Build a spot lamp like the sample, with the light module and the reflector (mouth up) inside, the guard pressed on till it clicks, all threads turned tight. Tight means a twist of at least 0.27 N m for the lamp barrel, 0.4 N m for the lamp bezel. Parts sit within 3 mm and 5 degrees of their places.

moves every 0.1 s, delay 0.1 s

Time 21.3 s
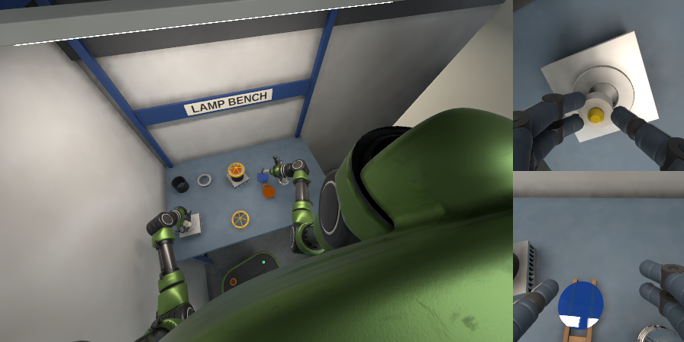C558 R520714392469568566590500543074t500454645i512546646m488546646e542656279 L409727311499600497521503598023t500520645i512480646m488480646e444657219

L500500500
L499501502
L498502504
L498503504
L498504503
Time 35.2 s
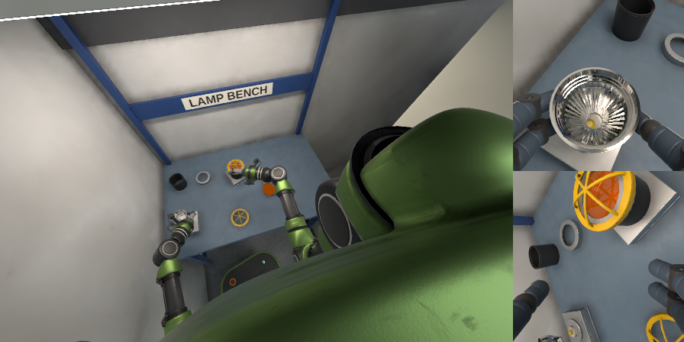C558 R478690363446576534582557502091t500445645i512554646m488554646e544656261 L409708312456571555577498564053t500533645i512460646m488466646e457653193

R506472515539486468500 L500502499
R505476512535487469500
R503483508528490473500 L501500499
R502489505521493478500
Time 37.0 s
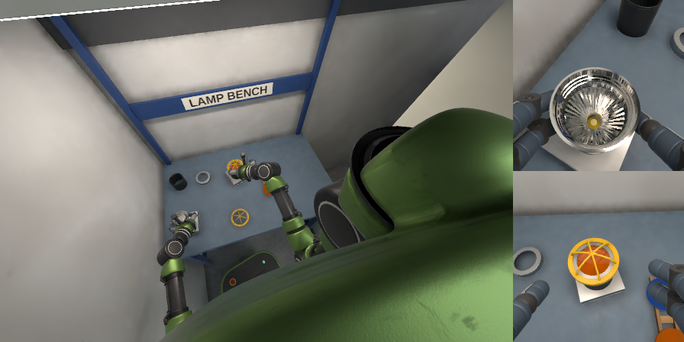C558 R481680370473569567593500537091t500445645i512554646m488554646e546656261 L410712312454570554577500564053t500533645i512460646m488466646e456653194

L501505499
hold
hold
hold
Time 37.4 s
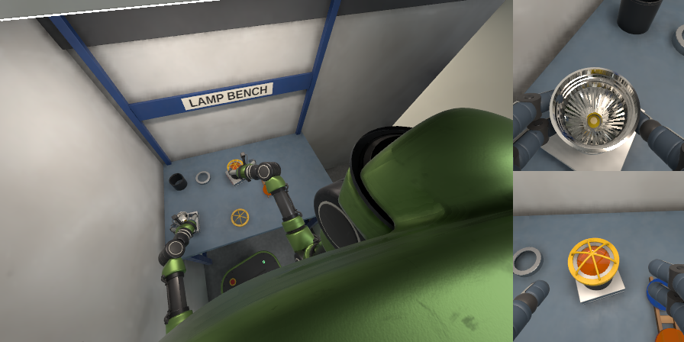C558 R481680370473569567593500537091t500445645i512554646m488554646e546656261 L410713312454571554577500564053t500533645i512460646m488466646e456653194

L500500499
L500501499501500503500
L501503498503500506500
L502505498504500506500
L501506498
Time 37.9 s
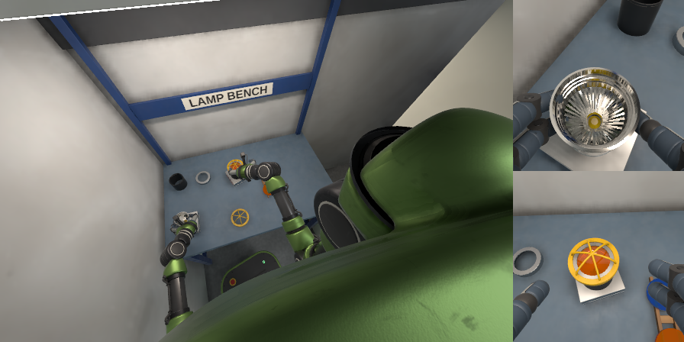C558 R481680370473569567593500537091t500445645i512554646m488554646e546656261 L410714312451567556577503564053t500533645i512460646m488466646e456653193

L501505499
L500504499
L500503500
L500503500
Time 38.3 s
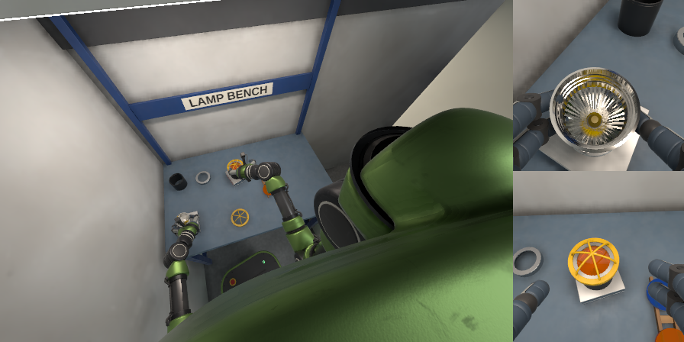C558 R481680370473569567593500537091t500445645i512554646m488554646e546656261 L410716312450566557576502564053t500533645i512460646m488466646e456653193

hold
hold
hold
hold
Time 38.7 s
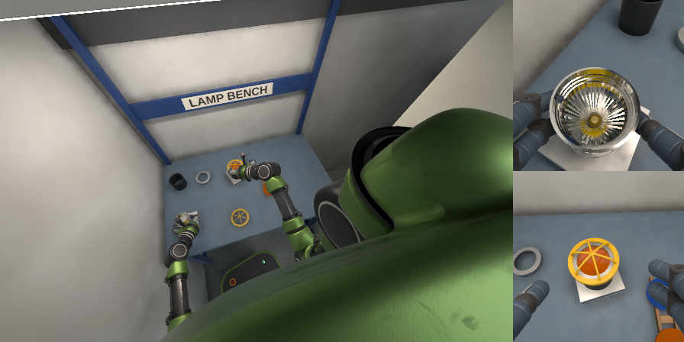C558 R481680370473569567593500537091t500445645i512554646m488554646e546656261 L410717312450566557576502564053t500533645i512460646m488466646e455653193

L501500499t500491498i500508499m500508499
L501500498t500496500i500503500m500503500
Lt500501500i500499500m500499500
L502500497t500502500i500498500m500498500
L507499492t500503500i500497500m500497500
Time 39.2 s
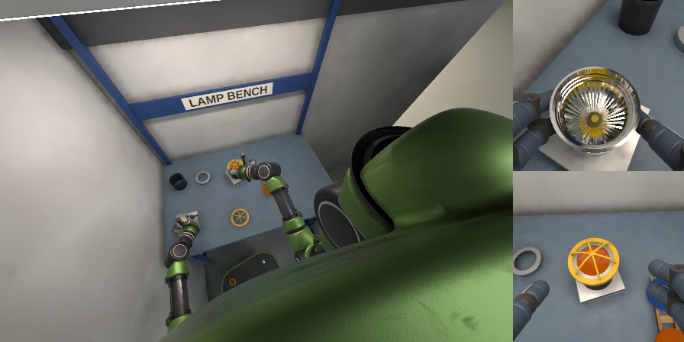C558 R481680370473569567593500537091t500445645i512554646m488554646e546656261 L410717312450566557576502564056t500535645i512458646m488465646e456653193

L513497485t500504500i500496500m500496500
L520492478500500501500t500512500i500490500m500489500
L522485476499501502500t500520500i500483500m500482500
L513473489497504505500t500517500i500488500
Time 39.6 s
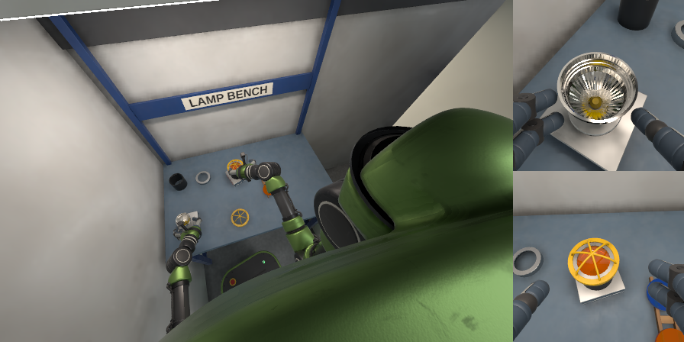C558 R481680370473569567593500537091t500445645i512554646m488554646e546656261 L416715305450566556577503564077t500546646i512449647m488455647e456650185

L500463509495507507500i500495500
R500500500 L484465536494508509500i500501500
L473476556494508508500i500502500
L467493570496506506500
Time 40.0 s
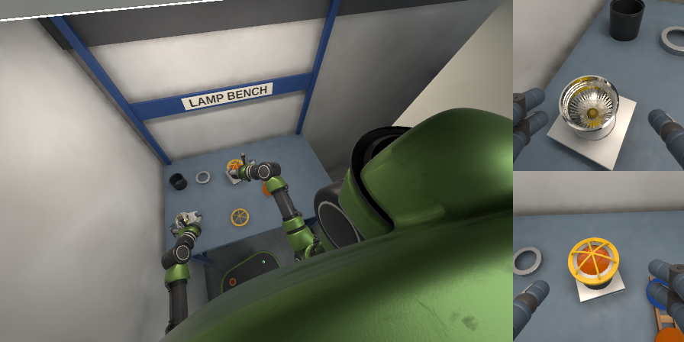C558 R481680370473569567593500537091t500445645i512554646m488554646e546656262 L413704315449564557581514557094t500556645i512444647m488445646e454653192

L465506575
L465514576500500499500
L464515575502497497500
L462511574504495494500
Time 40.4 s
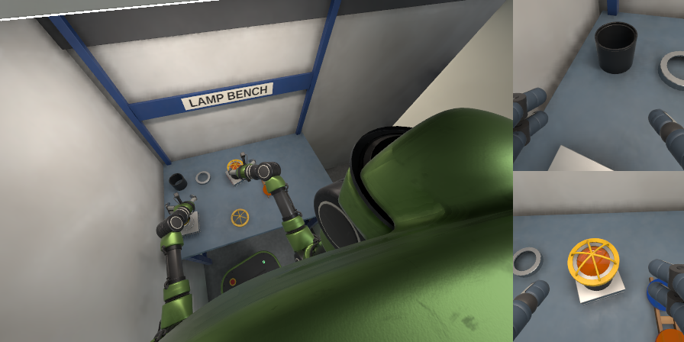C558 R481681370473569567593500537091t500445645i512554646m488554646e546656261 L400707340449564557582516555094t500556645i512445647m488445646e445657219

L461507573506494492500
L461502568507493491500
L463500559506493492500
L473502541504494494500
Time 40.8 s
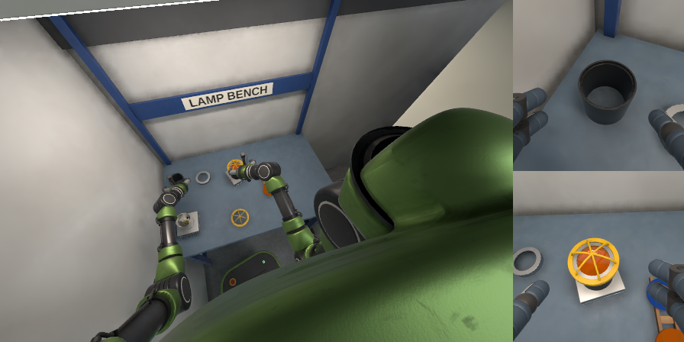C558 R481681369473569567593500537091t500445645i512554646m488554646e547656260 L387709365450565558578505562094t500556645i512445647m488445646e434652244

L484505522503497496500
L494505507
hold
hold
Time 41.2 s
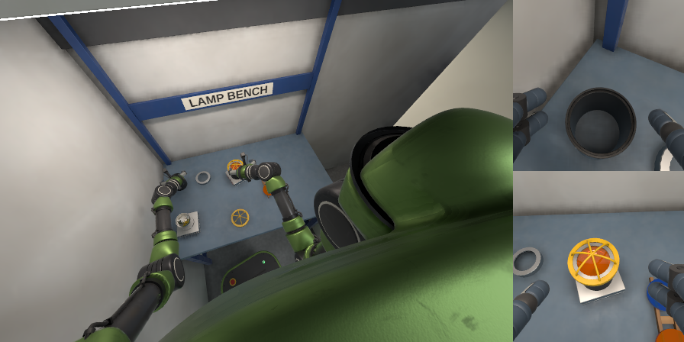C558 R481681369473569567593500537091t500445645i512554646m488554646e547656260 L383711371451565558577500564094t500556645i512445647m488445646e430649251

hold
hold
hold
hold
